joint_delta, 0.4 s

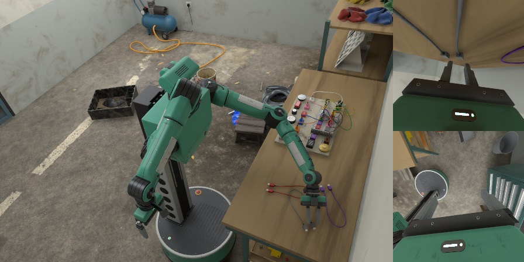R joints 153 -10 102 124 32 64 88, 261 -539 419, 0 0 -100, 0 -100 0, 110. L joints 70 14 -95 55 122 -29 125, 770 -52 37, 29 -73 -62, 93 37 0, 30. Torso joints 685. Base. Camera 822 -963 1471, -42 60 -68, 87 48 -12

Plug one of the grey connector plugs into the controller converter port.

L476486518468502494468500 B500500500
